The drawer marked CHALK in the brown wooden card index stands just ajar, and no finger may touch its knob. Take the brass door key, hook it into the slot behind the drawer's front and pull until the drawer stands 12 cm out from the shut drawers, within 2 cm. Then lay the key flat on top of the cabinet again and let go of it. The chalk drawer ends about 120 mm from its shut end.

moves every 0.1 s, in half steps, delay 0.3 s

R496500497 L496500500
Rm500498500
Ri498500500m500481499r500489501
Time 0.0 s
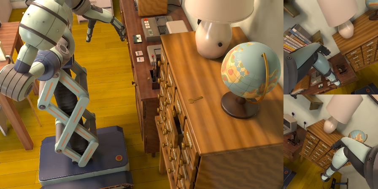C545 R459645472501600499598500518096t515488623i521606624m504606625r487607622e391648416 L473638550501600500402501481096t515512623i521394624m504394625r487393622e420611621

R496500500i496500500m500456485r500458494
Ri495500500m502445462r502437467
Rm502460457r503451448
Ri498500500m502484470r502479458
Rr501497480
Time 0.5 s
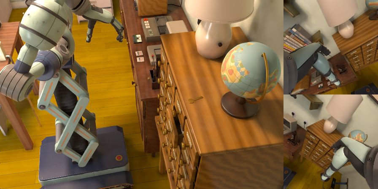C545 R459645472501600499598500518085t515488623i518605624m504571617r487576620e391648416 L473638550501600500402501481096t515512623i521394624m504394625r487393622e420611621

Rm500499494r500499493
Ri499500500m500500495r500500495
R501502497t500503501i500496501
R508506494501500497500t500507502i500493502
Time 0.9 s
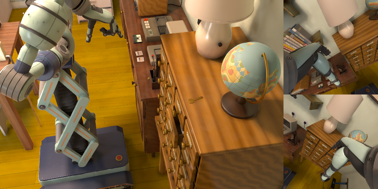C545 R459645472501600499598500518072t515488623i515605624m506544578r490540570e391648416 L473638550501600500402501481096t515512623i521394624m504394625r487393622e420611621

R520514486501500493500t500510501i500491501 L497498499
R532524480502502490500t500511500i500490500
R548534472502502490500t500510500i500490500
R561544465503502487500t500509500i500496500
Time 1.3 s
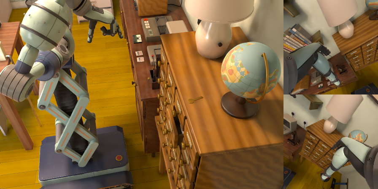C545 R461646472502600499598498518064t515492624i515600625m506544574r490540566e392650415 L473637550501600500402501481096t515512623i521394624m504394625r487393622e420611621

R560546464502500486500t500505500i500495500
R548542467501500488500t500501500i499500500
R536532473500502491500t500507500i500491500m500500499r500500499
R525526479501502493500t500501500i500498500m500499500r500501500e531530500
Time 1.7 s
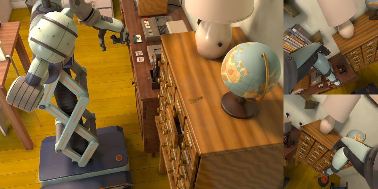C545 R473654465510599501598490517046t515505625i515589626m506544574r490540566e402664411 L473637550501600500402501481096t515512623i521394624m504394625r487393622e420611621

R521522483501500493500t500505500i501495500e508516498
R520522481500500491500t500498500i500502500m500500501r500500501e488500499
R527528478500502491500e488498499
R539532474502502490500e497502499
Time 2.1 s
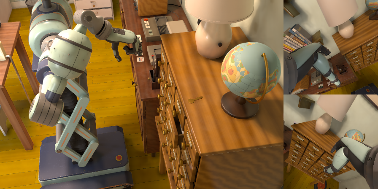C545 R482660461516599502597484516039t515509625i515584626m506543574r490540566e407672410 L473638550501600500402501481096t515512623i521394624m504394625r487393622e420611621

R545532473503500487500e507504501
R546532475501500488500
R544532476501502488500
R543532474501502488500
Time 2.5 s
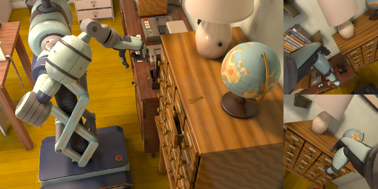C545 R490665456522597503596478515041t515508625i515585626m506544575r490540567e398670409 L473637550501600500402501481096t515512623i521394624m504394625r487393622e420611621

R541530475504500489500
R541530475504500489500
R543530474502502490500
R544532476502502490500
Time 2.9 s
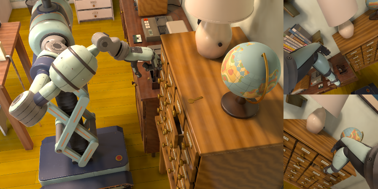C545 R501672451530595503594470514042t515508625i515585626m506544575r490540567e395670409 L473637550501600500402501481096t515512623i521394624m504394625r487393622e420611621

R545532478502502490500
R547532477501502488500
R556540473500500487500
R562548472503500487500
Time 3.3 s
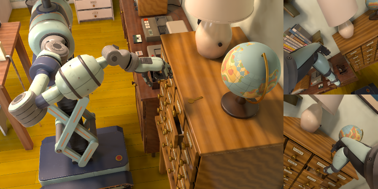C545 R511678446536593505592464513042t515508625i515585626m506544575r490540567e397670409 L473637550501600500402501481096t515512623i521394624m504394625r487393622e420611621

R560546477502502490500
R550540484500502491500
R536528491
R521520497501500497500
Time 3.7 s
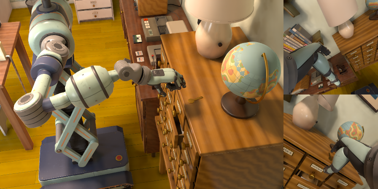C545 R524687441544590506589456512042t515508625i515585626m506544575r490540567e403673409 L473637550501600500402501481096t515512623i521394624m504394625r487393622e420611621

R511510499
R504506500
R499502498
hold
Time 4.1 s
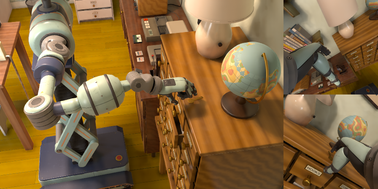C545 R532693439546588506588453511042t515508625i515585626m506544575r490540567e407675409 L473637550501600500402501481096t515512623i521394624m504394625r487393622e420611621

hold
hold
hold
hold
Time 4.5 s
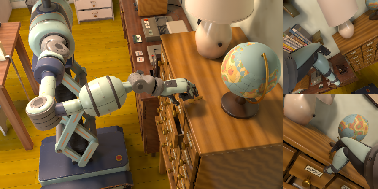C545 R532694439546588506588453511042t515508625i515585626m506544575r490540567e408675409 L473637550501600500402501481096t515512623i521394624m504394625r487393622e420611621

R494498496
R492496497
hold
hold
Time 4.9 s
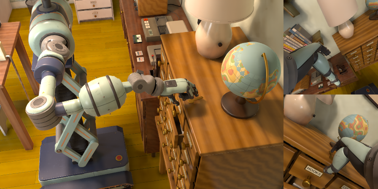C545 R532693439546588506588453511042t515508625i515585626m506544575r490540567e407675409 L473637550501600500402501481096t515512623i521394624m504394625r487393622e420611621

hold
R496500497
R499504494
R501508493499500498500
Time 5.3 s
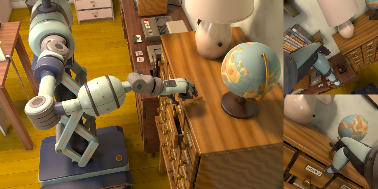C545 R532693439546588506588453511042t515508625i515585626m506544575r490540567e407675409 L473637550501600500402501481096t515512623i521394624m504394625r487393622e420611621

R499508494
R498510496
R496510497
R497510499
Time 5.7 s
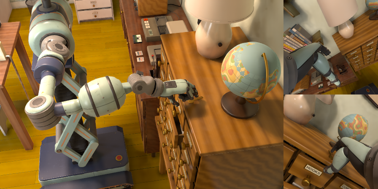C545 R532694438547588506587453511042t515508625i515585626m506544575r490540567e407675409 L473637550501600500402501481096t515512623i521394624m504394625r487393622e420611621

R496508500
R496510500
R496498497
L497500499
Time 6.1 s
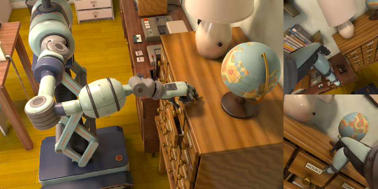C545 R532697438547588506587453511042t515508625i515586625m506544575r490540567e407674409 L473637550501600500402501481096t515512623i521394624m504394625r487393622e420611621

hold
hold
Ri501498500
R496498500
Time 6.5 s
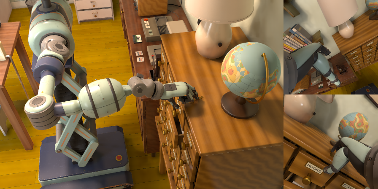C545 R532696438547588506587453511042t515508625i515586625m506544575r490540567e407674409 L473638550501600500402501481096t515512623i521394624m504394625r487393622e420611621

R493500499i500498500 L496498500
R490500498
R487502495
R482502495
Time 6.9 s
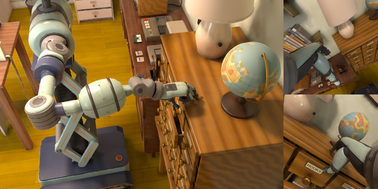C545 R532696438547588506587453511042t515507625i516586625m506544575r490540567e407674409 L473638550501600500402501481096t515512623i521394624m504394625r487393622e420611621

R478500495
R476500496
R478500495
R480500496
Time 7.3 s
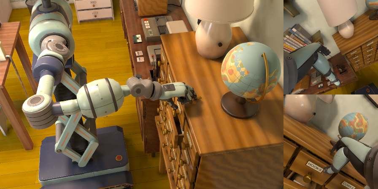C545 R530696438547588505587452511042t515507625i515586625m506544575r490540567e403672409 L473638550501600500402501481096t515512623i521394624m504394625r487393622e420611621

R480500496
R482500495
R487500495
R492496497
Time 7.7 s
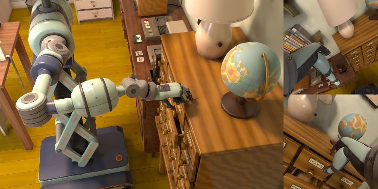C545 R526696437547588505587452511042t515507625i515586625m506544575r490540567e399670409 L473637550501600500402501481096t515512623i521394624m504394625r487393622e420611621

R496490500
R497482499
R497482499
R497488499i500501500
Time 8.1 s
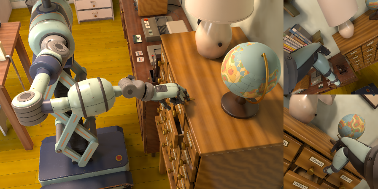C545 R524696437547588505587453512042t515507625i515585625m506544575r490540567e398669410 L473638550501600500402501481096t515512623i521394624m504394625r487393622e420611621

R496494500
hold
hold
R496498497503500496500t500501500i500497500
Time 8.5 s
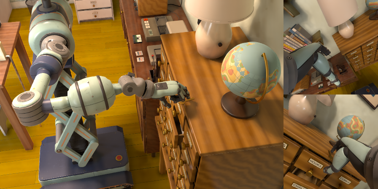C545 R524694437547588505587453512042t515507625i515585625m506544575r490540567e398670410 L473638550501600500402501481096t515512623i521394624m504394625r487393622e420611621

R496500496503498492500t500505500i500494500
R494500496504496485500t500508500i500491500
R493500495506494477500t500510500i500490500
R492500493508494471500t500510500i500495500
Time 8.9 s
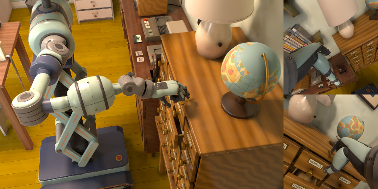C545 R524693437548587506587451511041t515508625i515584625m506544575r490540567e397669410 L473638550501600500402501481096t515512623i521394624m504394625r487393622e420611621

R492502493509492469500t500509500i500495500
R493502495509490469500t500501499i500495499r500500499
R496502496508492471500t501510498i502484497m500500497r500500497
R496500497506492472500t500501500i500498500m500500499r500500499
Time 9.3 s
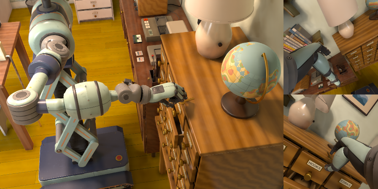C545 R524693436562578512577437512024t515519625i515574625m506544575r490540567e392669410 L473638550501600500402501481096t515512623i521394624m504394625r487393622e420611621

R496500497506492472500t500508499i500495499
R495502494507492474500t499497501i499506502m500500502r500500501
R495500494508492471500i499504501r500500501
R495502494509492469500
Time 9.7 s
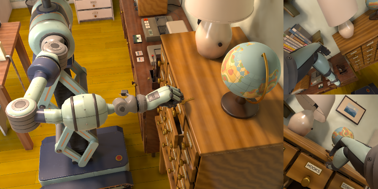C545 R524693436576562520561421513014t516525624i516566625m506544573r490540565e390682409 L473638550501600500402501481096t515512623i521394624m504394625r487393622e420611621

R496502493510492466500
R496504491510492466500
R496502491510492471500
R495502494507492474500e554506500
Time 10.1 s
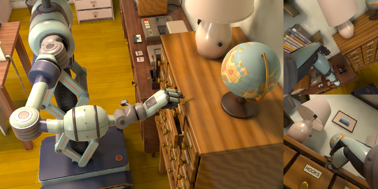C545 R524694435586543528542410511018t515523625i515570626m506544574r490540566e391690409 L473638550501600500402501481096t515512623i521394624m504394625r487393622e420611621

R496500496506494481500
R496500497503498487500
R497498499502500495500
hold
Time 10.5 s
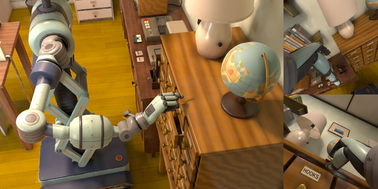C545 R524694434591523535521403508018t515523625i515570626m506544574r490540566e395692409 L473638550501600500402501481096t515512623i521394624m504394625r487393622e420611621

hold
hold
hold
hold
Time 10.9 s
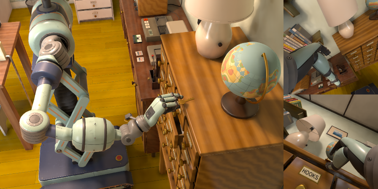C545 R524694434592519535518402507018t515523625i515570626m506544574r490540566e396692409 L473638550501600500402501481096t515512623i521394624m504394625r487393622e420611621

R497500499
hold
hold
hold
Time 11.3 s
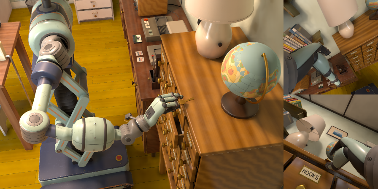C545 R524694434592519535518402507018t515523625i515570626m506544574r490540566e396692409 L473638550501600500402501481096t515512623i521394624m504394625r487393622e420611621

R498498501t500505500i500496500
R500500500500498500500t500506500i500494500
R500502500t500506500i500494500
R502502499t500505500i500494500
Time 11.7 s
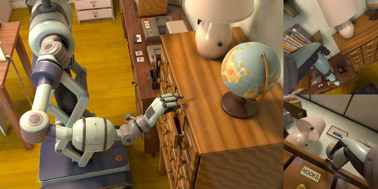C545 R524694435592519535518402507017t515524625i515569626m506544574r490540566e396692409 L473638550501600500402501481096t515512623i521394624m504394625r487393622e420611621

R503502501t500505500i500494500
Rt500505500i501494500
Rt500505500i501494500
R497498499t500505500i501494500
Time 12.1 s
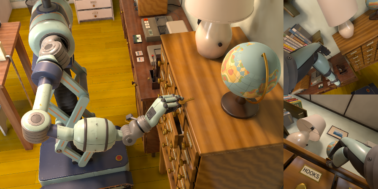C545 R525695435591519536518402507006t515531625i515561626m506544574r490540566e397692409 L473638550501600500402501481096t515512623i521394624m504394625r487393622e420611621

Rt500505500i501494500
Rt500505500i501494500
Rt500506499i500496499
Rt500505498i500495498
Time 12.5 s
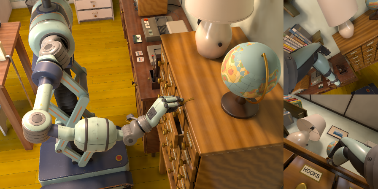C545 R525695435591519536518402507000t515537625i516554626m506544574r490540566e398692409 L473638550501600500402501481096t515512623i521394624m504394625r487393622e420611621

Rt501511496i502488496m500500497r500500498
Rt501517493i503482493r500500497
Rt502518493i503482492m500500497r500500497
Ri502481492m500500497r500500497
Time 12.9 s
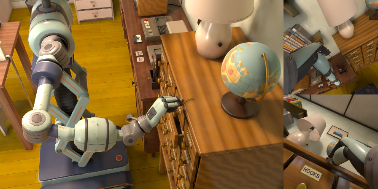C545 R525695435591519536518402507000t515539625i517552626m506544574r490540566e398692409 L473638550501600500402501481096t515512623i521394624m504394625r487393622e420611621

Rm500500497r500500497
Rm500500497r500500497
Rm500500497r500501497
hold
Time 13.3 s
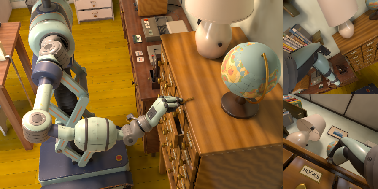C545 R525695435591519536517402507000t514540624i516552626m506544569r490540561e398692409 L473638550501600500402501481096t515512623i521394624m504394625r487393622e420611621

R496498497m500500497r500501497
R496492497
R495486498t504517493m500500497r500501498
R493478499
